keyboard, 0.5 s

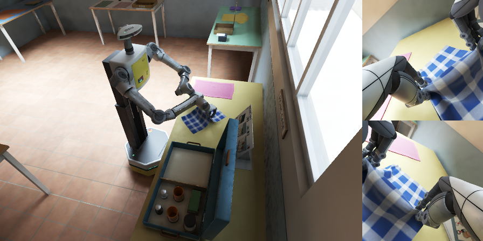R 185 1228 1257, 1 100 1, 78 -1 62, 0, tips 17 38 134, 25 54 136, 2 54 135, -11 49 131. L 102 1227 1404, 1 100 0, -93 1 -36, 1, tips 16 -38 135, 25 -55 136, 2 -56 136, -11 -51 131. Base. Camera 1326, -3 71 70, 100 5 0

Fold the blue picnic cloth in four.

R> d1 r63 w1 L> d1 r62 s1 x1
